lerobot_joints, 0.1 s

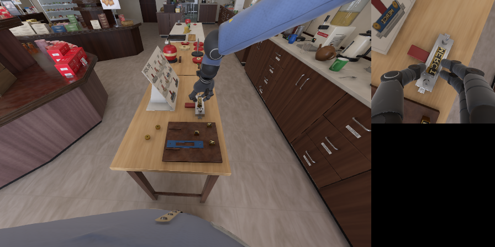R joints 125 9 -125 111 -46 0 -116, 761 115 910, 37 17 -91, 58 -81 9, 32, tips 0 -28 177, 15 27 178, -15 27 178. Torso joints 554. Camera 132 20 1369, 65 19 -74, 28 -96 0
{"j1.pos": 125.4, "j2.pos": 9.3, "j3.pos": -124.7, "j4.pos": 111.0, "j5.pos": -45.9, "j6.pos": -0.3, "j7.pos": -116.3, "grip.pos": 21, "thumb_x.pos": 0.0, "thumb_y.pos": -27.9, "thumb_z.pos": 176.8, "index_x.pos": 15.2, "index_y.pos": 26.8, "index_z.pos": 178.3, "middle_x.pos": -15.2, "middle_y.pos": 26.6, "middle_z.pos": 178.3, "t1.pos": 554.1}

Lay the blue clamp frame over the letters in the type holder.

{"j1.pos": 125.4, "j2.pos": 9.3, "j3.pos": -124.7, "j4.pos": 111.0, "j5.pos": -45.9, "j6.pos": -0.3, "j7.pos": -116.3, "grip.pos": 24, "thumb_x.pos": 0.0, "thumb_y.pos": -30.9, "thumb_z.pos": 177.8, "index_x.pos": 15.2, "index_y.pos": 29.8, "index_z.pos": 179.3, "middle_x.pos": -15.2, "middle_y.pos": 29.7, "middle_z.pos": 179.3, "t1.pos": 554.1}
